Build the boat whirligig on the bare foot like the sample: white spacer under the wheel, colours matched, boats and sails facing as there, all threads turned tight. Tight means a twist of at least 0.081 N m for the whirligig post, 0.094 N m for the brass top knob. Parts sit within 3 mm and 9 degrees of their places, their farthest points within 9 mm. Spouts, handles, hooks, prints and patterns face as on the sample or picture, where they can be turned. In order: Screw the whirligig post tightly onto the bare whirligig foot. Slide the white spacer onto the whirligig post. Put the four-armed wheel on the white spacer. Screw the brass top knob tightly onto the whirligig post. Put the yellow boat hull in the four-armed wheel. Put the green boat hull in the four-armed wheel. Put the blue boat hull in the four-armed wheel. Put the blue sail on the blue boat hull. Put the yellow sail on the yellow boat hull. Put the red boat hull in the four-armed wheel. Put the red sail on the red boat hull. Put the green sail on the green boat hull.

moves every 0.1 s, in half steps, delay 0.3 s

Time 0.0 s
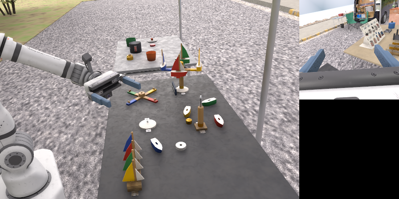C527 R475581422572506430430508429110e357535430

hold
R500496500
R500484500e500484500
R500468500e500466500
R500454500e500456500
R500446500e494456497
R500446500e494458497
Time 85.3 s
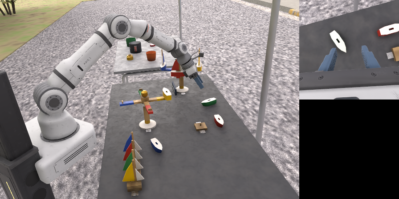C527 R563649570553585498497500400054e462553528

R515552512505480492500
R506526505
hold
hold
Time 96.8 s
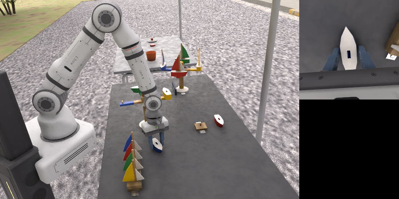C527 R494681486501600500408500461037e460535485

hold
R500500500
R500484500
R498464500
R490436501
R478416500500502498500
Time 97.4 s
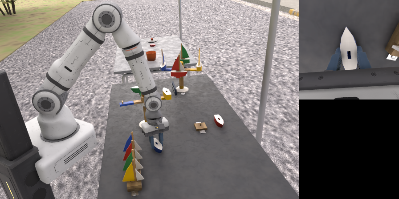C527 R494681486501600500408500461031e461535485

R466406501500506498500
R453408503502508500500
R443412510502506500500
R434418515500506500500
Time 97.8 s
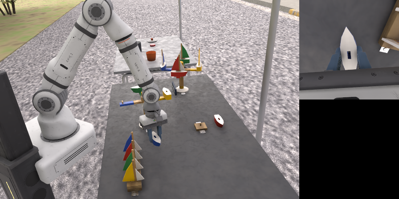C527 R492669486501600499408501462031e451527485

R427424523500508498500
R427432531500508498500
R427440543502508500500
R430446555502506500500
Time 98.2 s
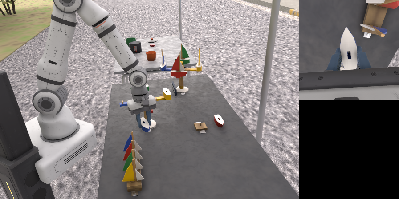C527 R481651487502600500406502466031e428514485

R437454570502506500500
R444462581500508500500
R457474592500508500500
R470484599502506500500
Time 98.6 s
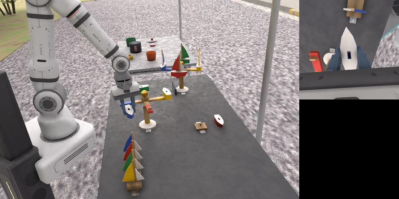C527 R466637496504600500404504472031e404508485

R486500601502506500500
R497512594502506500500
R503522573
R504526545
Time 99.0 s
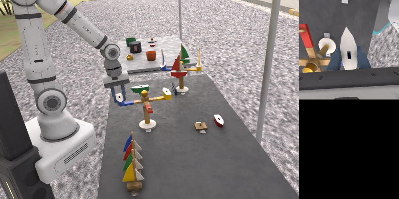C527 R456631514505600500403505476031e394507484

R504520520
hold
hold
hold
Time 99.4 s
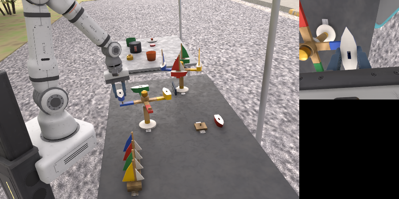C527 R455635529505600500402505479031e402508491

R500510500500500498500
R500518500
R500520500500500498500
R502516500
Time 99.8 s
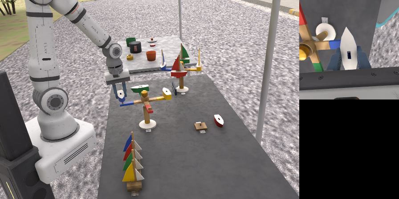C527 R456636530505600501402505479031e403508492

R502514500
R500514500
R500516500
R500516500
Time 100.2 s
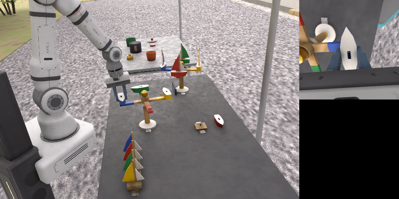C527 R456640530506600501402506479031e406509494

hold
R500504500
hold
hold
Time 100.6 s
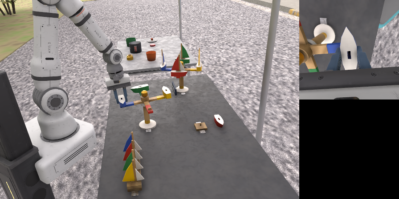C527 R456643530506600501402506479031e408509496

R500510500500500498500
R500516502
R500518502
R500516502
hold
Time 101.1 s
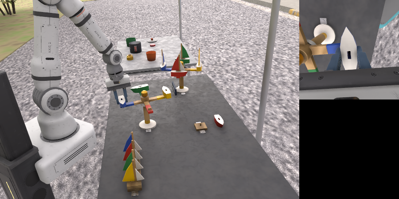C527 R456644530507600501402507479031e409510497

hold
R500500500499500506500
R500488500499502512519
R500488500499502510500
